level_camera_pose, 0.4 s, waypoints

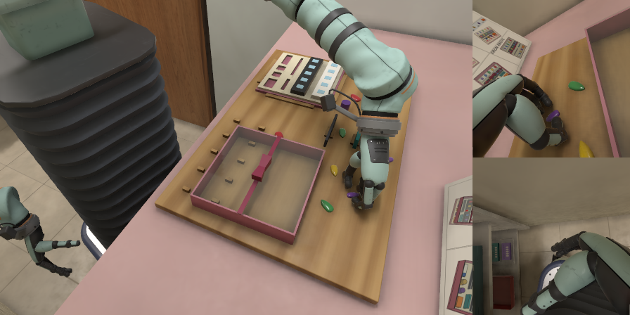R -427 704 311, 88 47 -3, -44 80 -41, 81, tips 13 -10 103, 18 89 104, 3 90 105. L 191 438 304, -19 98 -1, -10 0 99, 10, tips 14 -23 91, 15 -56 91, 5 -37 62. Base. Camera 1255, -2 74 67, 100 2 0
R393676328588547497456580459081t500500500i500500500m500500500 L548610326481598499490500599010t500500500i500500500m500500500 B500500500

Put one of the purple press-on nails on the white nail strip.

L548611326481598499490500599011m500500501
